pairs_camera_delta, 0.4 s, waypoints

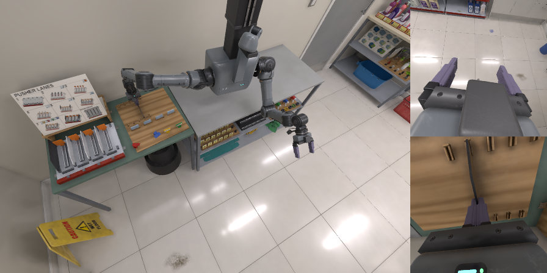R -539 -264 1443, -4 50 87, -86 43 -29, 3. L 605 103 1110, 24 95 18, -94 27 -20, 94. Base. Camera 2075, 4 -50 -87

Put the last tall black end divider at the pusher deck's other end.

R: position x=-1 y=-11 z=-37 grip=-3
